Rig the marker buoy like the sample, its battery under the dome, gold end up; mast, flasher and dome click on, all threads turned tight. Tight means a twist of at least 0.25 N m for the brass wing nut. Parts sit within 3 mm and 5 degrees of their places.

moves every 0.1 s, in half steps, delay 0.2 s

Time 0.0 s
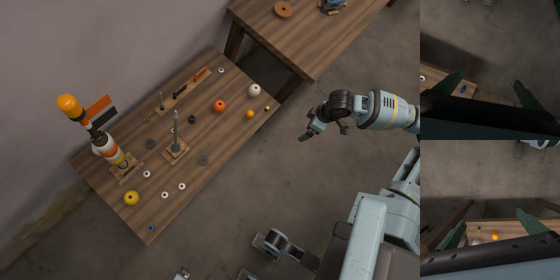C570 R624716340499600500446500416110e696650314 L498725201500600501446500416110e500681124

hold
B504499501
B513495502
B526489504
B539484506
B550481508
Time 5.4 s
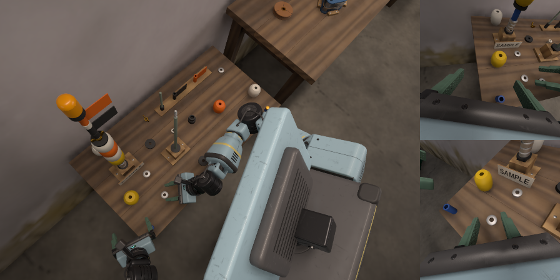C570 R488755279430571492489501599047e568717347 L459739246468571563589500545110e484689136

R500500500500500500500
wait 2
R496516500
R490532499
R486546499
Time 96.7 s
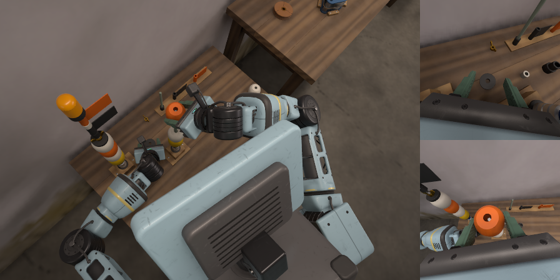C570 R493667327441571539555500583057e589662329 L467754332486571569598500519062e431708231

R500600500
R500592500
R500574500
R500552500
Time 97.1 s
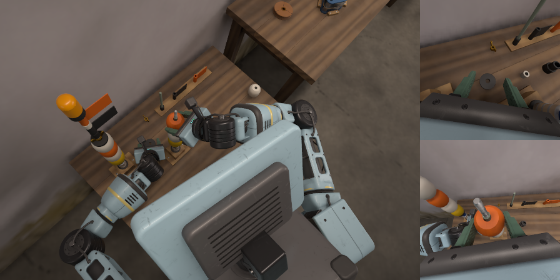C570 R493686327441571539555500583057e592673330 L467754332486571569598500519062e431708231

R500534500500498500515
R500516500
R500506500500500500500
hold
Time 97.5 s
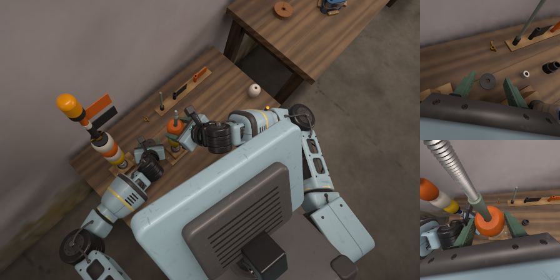C570 R493696327441571539554500584068e594680330 L467754332486571569598500519062e431708231

hold
hold
R521488487
R544482475500500500503
R568494475500504500500
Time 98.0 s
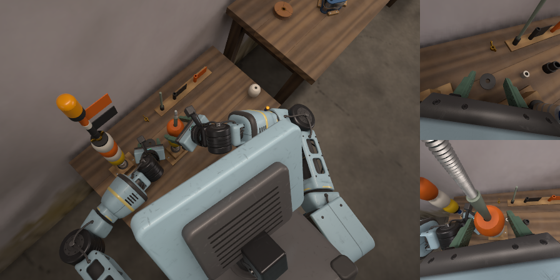C570 R493696327441571539555500584072e595681330 L467755332486571569598500519062e431708231

R581516486500510500500
R580546510500514500500
R572568537500516500500
R568572555498514500500
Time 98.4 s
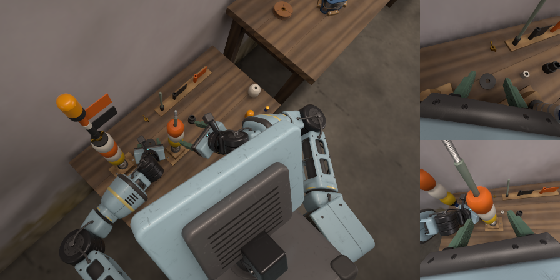C570 R508697323443571542559500581075e604681330 L467754332486571569598500519062e431708231

R570564565498514500500
R571558569500512500500
R571554573500512500500
R571546577500512498500
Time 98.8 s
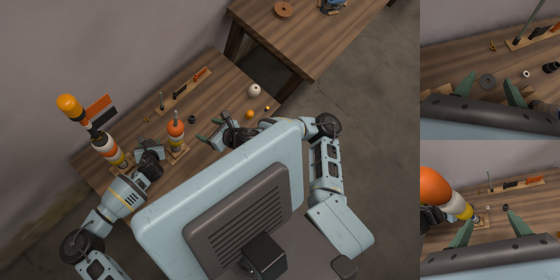C570 R523711335447571547567500574075e623688327 L467754332486571569598500519062e431708231

R570542581500512500500e568490471
R570540583500510500500
R570538583500508500500
R570536583500508500500
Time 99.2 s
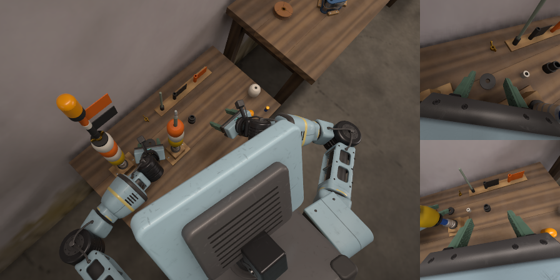C570 R539721351452571551573500568075e640689320 L467755332486571569598500519062e431708231

R570536583500510500500
R572536581500512500500
R572538581500512500500
R573540579500512500500
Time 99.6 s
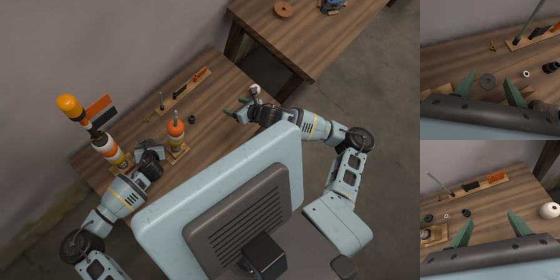C570 R554729369455571554577500563075e650687315 L467754332486571569598500519062e431708231

R573540577500512500500
R575542576500512500500
R577542576500512498500
R575542572500514498500
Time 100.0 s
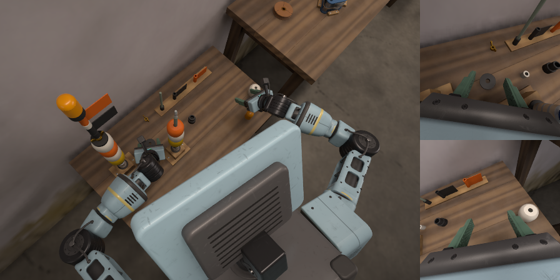C570 R568736384459571558582501557075e654687312 L467754332486571569598500519062e431708231

R570542565500514500500
R555532548500510500500
R536520531502508500500
R519512517
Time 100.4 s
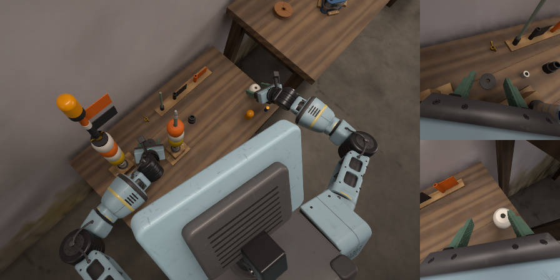C570 R586746401466571561588500548075e654689311 L467754332486571569598500519062e431708231

R511508509500502500500
R506502504
hold
hold
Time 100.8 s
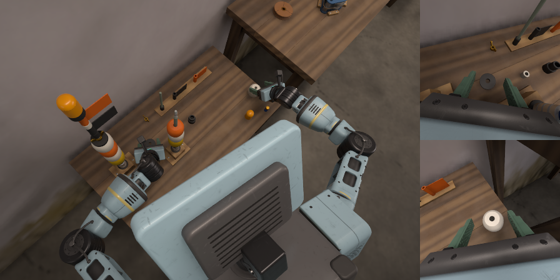C570 R590749404468571563589500546075e653690312 L467754332486571569598500519062e431708231

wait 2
R496512506500502500500e492502505
R493526512e483506511
R493538512
R497542510
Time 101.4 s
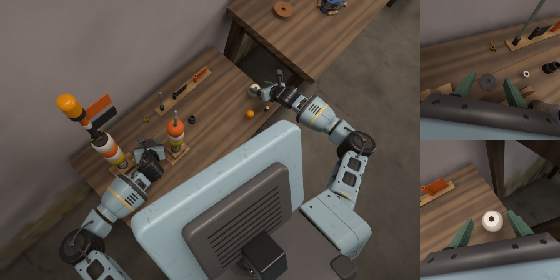C570 R590750405468571563589500545075e653690312 L467754332486571569598500519062e431708231

R498544506
R498542504
R498534504
R500524502
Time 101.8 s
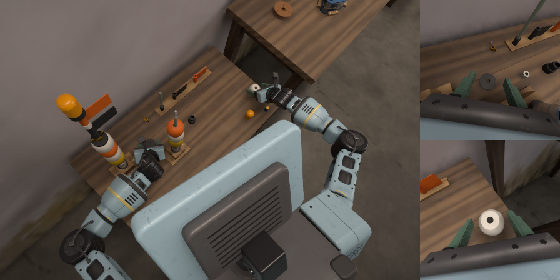C570 R589757407468571563589500545075e649693314 L467754332486571569598500519062e431708231

R500514500
hold
hold
hold
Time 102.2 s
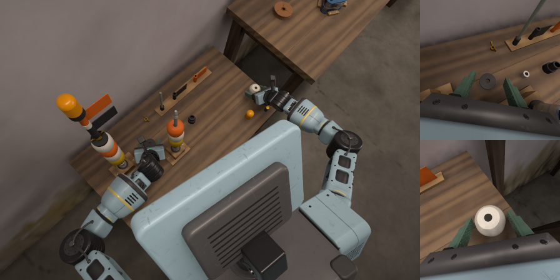C570 R588764407468571563589500545075e646696314 L467754332486571569598500519062e431708231

R500498500500500500479
hold
hold
hold
hold
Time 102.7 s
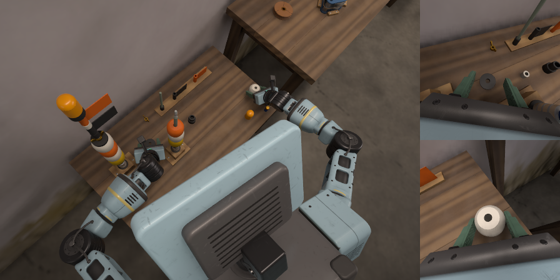C570 R588764407468571563589500545057e646696314 L467754332486571569598500519062e431708231

R500500502500500500496
hold
R500500500
hold
R500486498
R500462496502498500500
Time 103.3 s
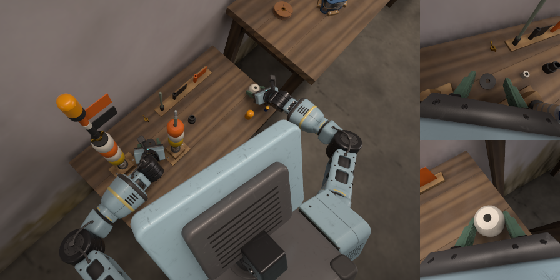C570 R588764408468571563589500545057e646696315 L467754332486571569598500519062e431708231

R489438485502496500500
R470428464500494500500
R454422447500492500500
R448424440500490500500
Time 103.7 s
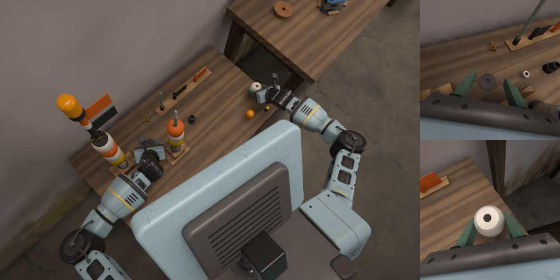C570 R588758407468570563589500546057e649693314 L467755332486571569598500519062e431708231

R446426438500488500500
R444426438498488500500
R444426438498490500500
R444428436500490500500
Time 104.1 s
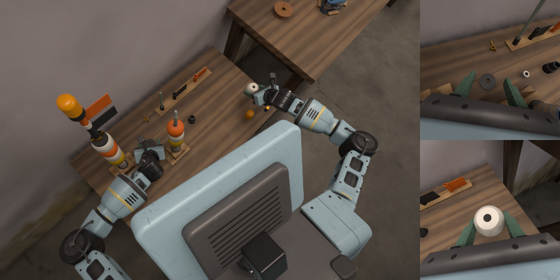C570 R577740394463570561585499552057e654687311 L467754332486571569598500519062e431708231

R444428436500488500500
R444428438500488500500
R444426438500490502500
R444428438500490502500e481482517
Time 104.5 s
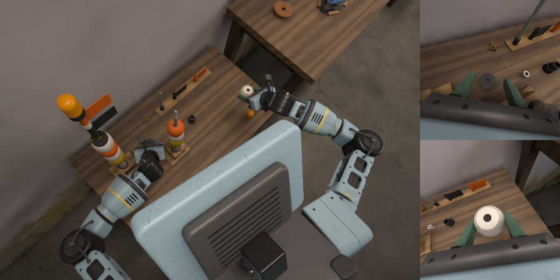C570 R566726382459570558582499558057e655684312 L467755332486571569598500519062e431708231

R446428438500490500500e476478520
R446428438500488500500
R444428436498488500500
R444428438498490500500
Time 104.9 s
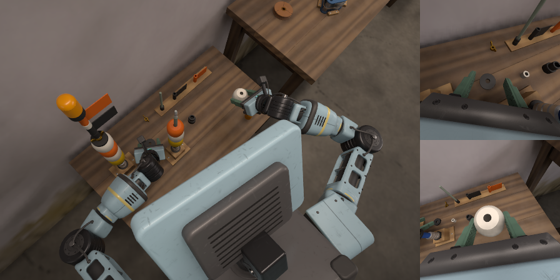C570 R553709367454570554576500565057e651680315 L467754332486571569598500519062e431708231

R446426438500490500500
R446426438500490500500
R446428438500490500500
R444428438500490500500
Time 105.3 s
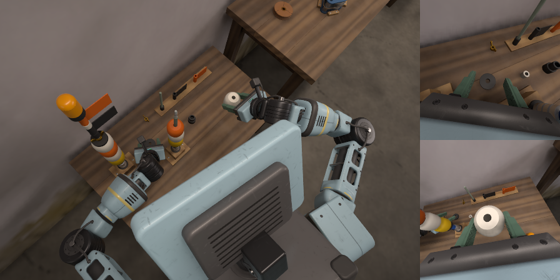C570 R541693353450570550571500571057e642676321 L467755332486571569598500519062e431708231

R444428436500488500500
R444428436500488500500e428450519
R446428438500490500500
R446426438500490500500
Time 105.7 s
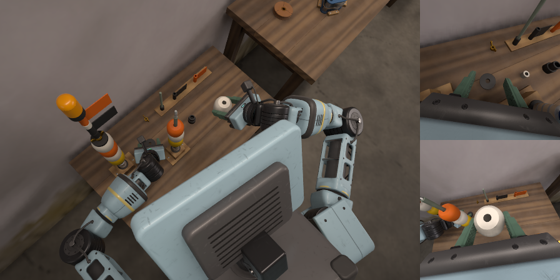C570 R529677340446570546565500576057e628670327 L467755332486571569598500519062e431708231

R446428438500490500500
R446430440500490500500 L500500500
R454440449500492500500
R467456462500494500500
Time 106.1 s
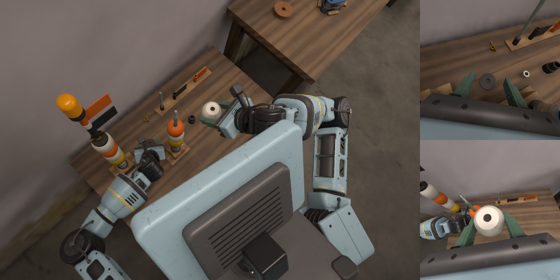C570 R519664328443571542560500580057e612658329 L467755332486571569598500519062e431708231

R480472474500496500500
R487484485500496502500
R492492493
hold
